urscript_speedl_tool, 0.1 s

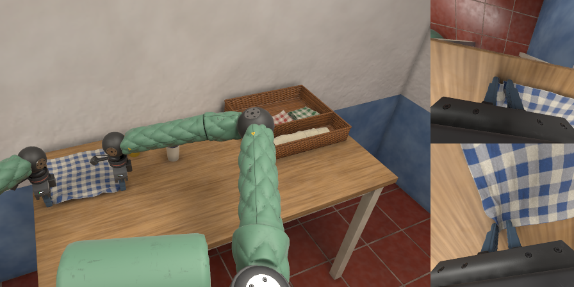R -326 1006 971, 0 100 1, -31 -1 95, 18. L -578 1006 882, -1 100 2, -38 -2 92, 18. Base. Camera 1019, 2 63 78, 100 -4 0

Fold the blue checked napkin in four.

speedl(in_tool([0.003, 0.005, -0.001, 0.00, 0.00, 0.00]), a=5) # right
rq_move(213) # right
speedl(in_tool([0.000, 0.000, 0.000, 0.00, 0.00, 0.00]), a=5) # left
rq_move(213) # left
set_base([0.000, 0.000, 0.00])
